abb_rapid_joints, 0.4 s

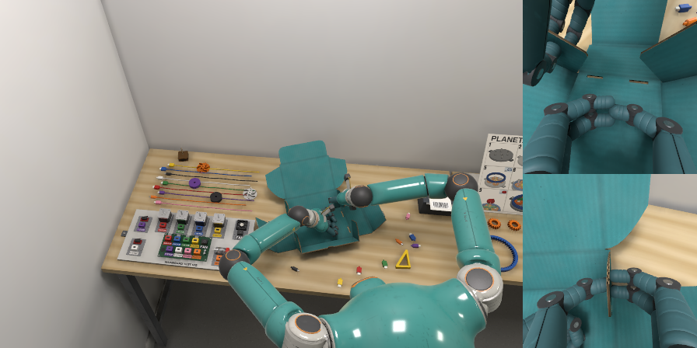R joints 99 49 -91 100 -129 66 -2, 609 -111 55, 61 -3 -79, -4 -100 0, 0, tips 0 -8 129, 12 7 130, -12 6 131. L joints 81 41 -74 88 -91 37 -120, 536 -58 11, 18 -68 -71, -98 -11 -15, 0, tips 0 8 128, 12 -2 130, -12 -1 127. Torso joints 460. Base. Camera -320 407 1406, 63 -15 -76, -26 -96 -3
T_ROB_R: MoveAbsJ [98.6,49.0,-90.8,99.7,-129.0,65.6,-1.6], vmax, fine, tool0;
T_ROB_R: g_MoveTo 0.0;
T_ROB_R: Set_thumb [0.0,-8.3,129.4];
T_ROB_R: Set_index [11.5,6.8,130.2];
T_ROB_R: Set_middle [-11.5,6.5,130.9];
T_ROB_L: MoveAbsJ [80.6,41.3,-73.9,88.4,-91.2,36.8,-119.8], vmax, fine, tool0;
T_ROB_L: g_MoveTo 0.0;
T_ROB_L: Set_thumb [0.0,7.6,128.1];
T_ROB_L: Set_index [11.5,-2.4,130.1];
T_ROB_L: Set_middle [-11.5,-0.5,126.6];
Set_torso [460.0];
Set_base [0.0,0.0,0.0];

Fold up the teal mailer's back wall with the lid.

T_ROB_R: MoveAbsJ [97.0,50.1,-91.6,107.8,-136.7,69.3,6.3], vmax, fine, tool0;
T_ROB_R: Set_thumb [0.0,4.9,119.4];
T_ROB_R: Set_index [11.5,-6.0,122.4];
T_ROB_R: Set_middle [-11.5,-4.9,122.8];
T_ROB_L: MoveAbsJ [80.0,41.0,-74.0,87.5,-90.9,36.6,-120.9], vmax, fine, tool0;
T_ROB_L: Set_thumb [0.0,6.7,128.5];
T_ROB_L: Set_index [11.5,-2.8,129.7];
T_ROB_L: Set_middle [-11.5,-2.2,129.9];
